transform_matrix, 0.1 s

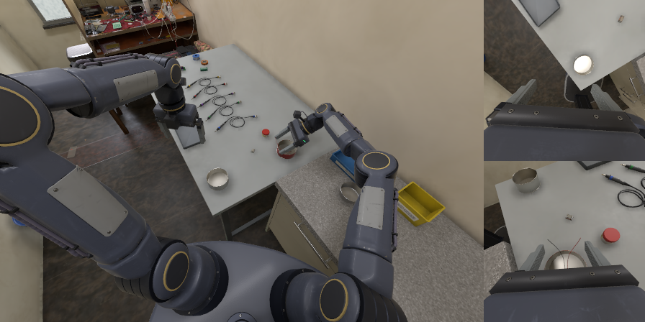R 633 -42 40, -22 68 -70, 95 31 0, 80. L 430 282 238, 0 0 -100, 0 -100 0, 110. Camera 45 15 710, 56 11 -82, 20 -98 0
right matrix: -0.216 0.952 -0.219 0.633 0.667 0.308 0.678 -0.042 0.713 0.000 -0.701 0.040; gripper: 0.080
left matrix: 1.000 -0.001 -0.002 0.430 -0.001 -1.000 0.000 0.282 -0.002 0.000 -1.000 0.238; gripper: 0.110

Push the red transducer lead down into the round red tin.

right matrix: -0.196 0.952 -0.237 0.631 0.605 0.308 0.734 -0.035 0.772 0.000 -0.636 0.034
